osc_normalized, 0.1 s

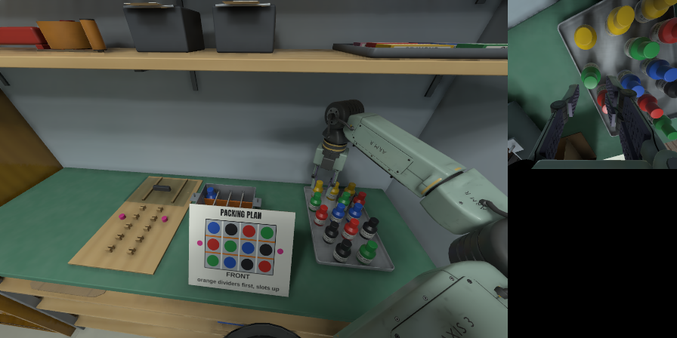R 711 -170 123, 0 0 -100, -40 -92 0, 38. Base. Camera 243 9 527, 80 9 -60, 11 -99 0

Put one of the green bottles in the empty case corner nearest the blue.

[0.006, 0.007, -0.045, 0.000, 0.000, 0.000, 0.37, 0.000, 0.000, 0.000]
